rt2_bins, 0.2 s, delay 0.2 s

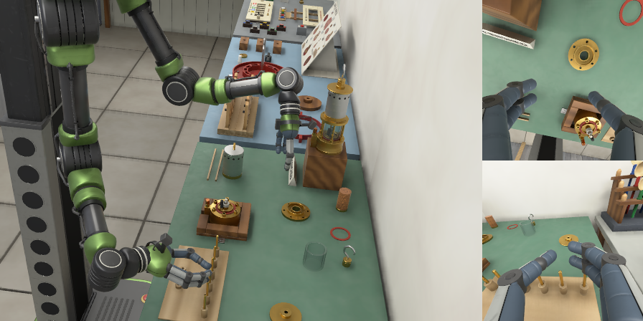R 431 -401 974, 96 9 -26, 10 -100 -1, 16, tips 0 -17 146, 12 16 147, -12 16 146. L 609 79 1022, 0 0 -100, 19 -98 0, 74, tips 0 46 145, 12 -45 147, -12 -45 146. Base. Camera 532 -1344 1901, -3 84 -54, 99 9 8

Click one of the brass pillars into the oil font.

0 128 127 109 128 119 128 223 128 128 128 128 128 128 128 128 128 128 128 128 128 128 128 103 128 128 128 128 128 128 128 128 128 128 128 128
